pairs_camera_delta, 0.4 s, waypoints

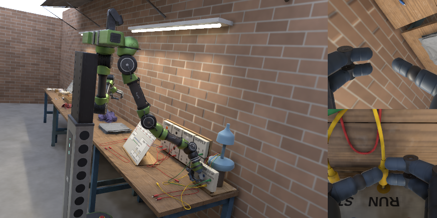R 215 497 1663, -2 97 26, -61 -22 76, 2, tips 0 -8 126, 12 11 130, -12 11 130. L -411 -99 2312, 55 65 52, -83 37 41, 24, tips 0 21 130, 12 -20 131, -12 -20 131. Base. Camera 808, 13 -97 -19

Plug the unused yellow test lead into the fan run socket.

R: position x=+16 y=+0 z=+11 rotation rx=+0.5 ry=+0.2 rz=-0.9 grip=-2 thumb thumb_x=+0 thumb_y=+19 thumb_z=-14 index index_x=+0 index_y=-17 index_z=-12 middle middle_x=+0 middle_y=-18 middle_z=-12 | L: position x=+0 y=+0 z=+0 grip=+1 thumb thumb_x=+0 thumb_y=+0 thumb_z=+0 index index_x=+0 index_y=+0 index_z=+0 middle middle_x=+0 middle_y=+0 middle_z=+0 | base forward=+0 left=+0 turn_left=+0.0
